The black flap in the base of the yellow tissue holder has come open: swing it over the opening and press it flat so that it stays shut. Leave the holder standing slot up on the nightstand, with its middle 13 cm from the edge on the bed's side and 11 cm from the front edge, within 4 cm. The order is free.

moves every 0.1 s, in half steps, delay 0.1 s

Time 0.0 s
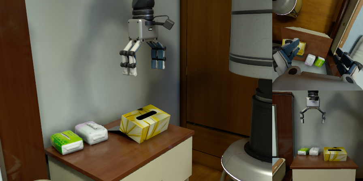C514 R505537465500600500434500425120e546403481

hold
R500506509498506501500
R500514522495516503500
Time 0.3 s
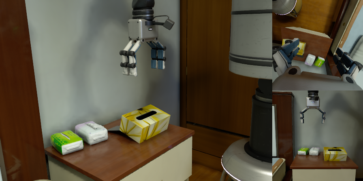C514 R505537465500600500433500425120e546403481

R502524539488526504500
R504530547487532505500
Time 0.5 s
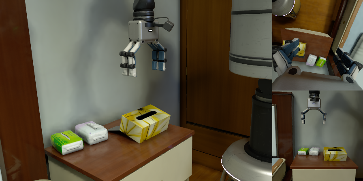C514 R505539469498600496427496431120e545403484

R505534554485534506500
R505536554485536506500
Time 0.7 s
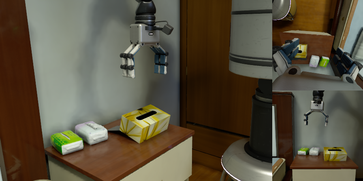C514 R506543474496600492420492441120e543404488

R503532550488534506500
R502526544489530505500
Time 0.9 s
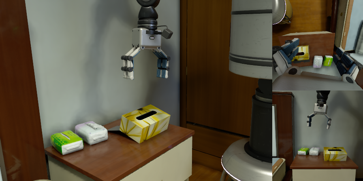C514 R507546479493599488414487451120e541406493

R501522538491524505500
R503522537490522503500
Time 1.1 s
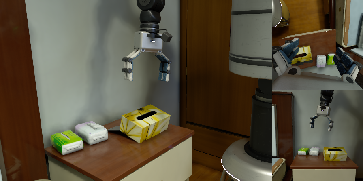C514 R507548483490598485410484459120e540407496

R503522537490524503500
R505522536488524504500
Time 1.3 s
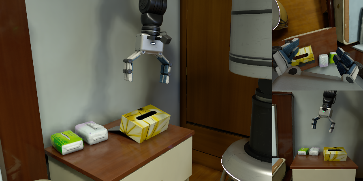C514 R507551487488598483407483467120e538409500

R503524537489526505500
R503528546488530506500
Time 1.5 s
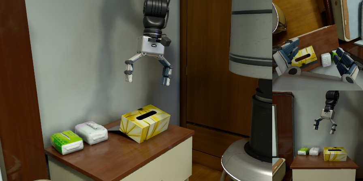C514 R508553490484597480405480476120e537411504

R502534553488534506500
R502534555486538507500
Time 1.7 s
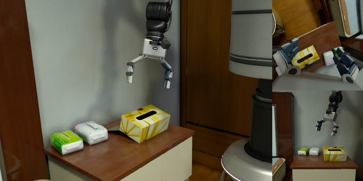C514 R508556495480595478403477488120e536414509

R502536553486538507500
R502536553485536506500
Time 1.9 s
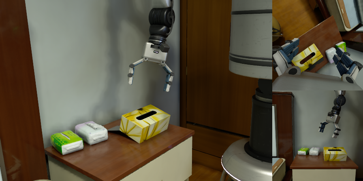C514 R508560500475594476403474502120e535418515

R502538553485536506500
R502540553485536506500
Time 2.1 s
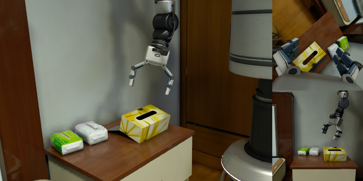C514 R509563506470592475405473515120e535422521

R503542550488538506500
R501542549488536506500
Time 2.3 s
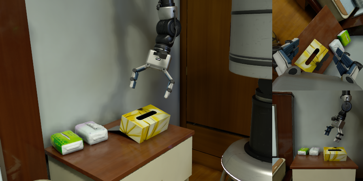C514 R509567511465590474408472529120e535428527

R500544547486536507500
R498548544485536506500
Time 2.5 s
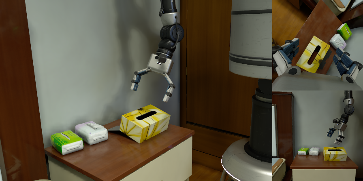C514 R509572516459588475413472541120e535433532

R499550537485536506500
R495546530487532505500
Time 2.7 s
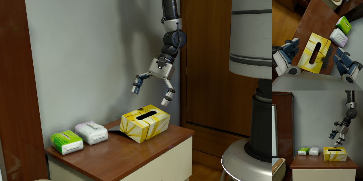C514 R509577519455586475420473553120e536440536

R496540522491524505500
R495534516495514503500
